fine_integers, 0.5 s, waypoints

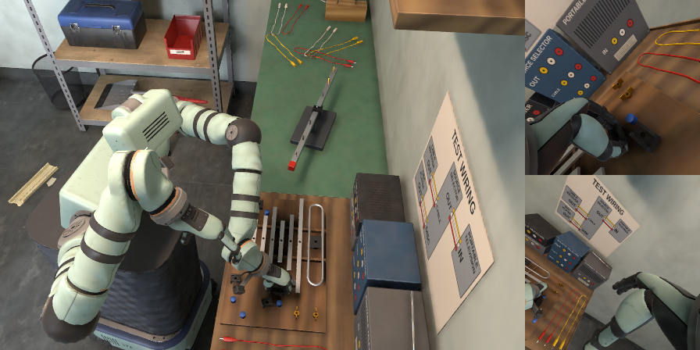R 483 -266 455, 0 0 -100, 100 0 0, 81, tips 13 -10 103, 18 89 104, 3 90 105. L 571 -104 24, 0 0 -100, -97 -25 0, 23, tips 13 -21 104, 18 -55 105, 3 -57 105. Base. Camera 700 -634 1134, -20 62 -76, 95 30 -1
48285,-26574,45463,-22204,-22162,3,8060,1263,-1037,10329,1783,8901,10427,340,8965,10527,57097,-10434,2367,24809,-19220,-39,2277,1251,-2075,10437,1792,-5541,10538,335,-5683,10518,0,0,0

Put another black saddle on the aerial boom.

48300,-26566,45458,-22204,-22160,-5,8060,1258,-1031,10331,1785,8895,10429,337,8960,10529,55849,6564,12302,24160,-20135,12,831,1493,-4209,9771,1746,-4113,10078,343,-5058,10331,14,0,0
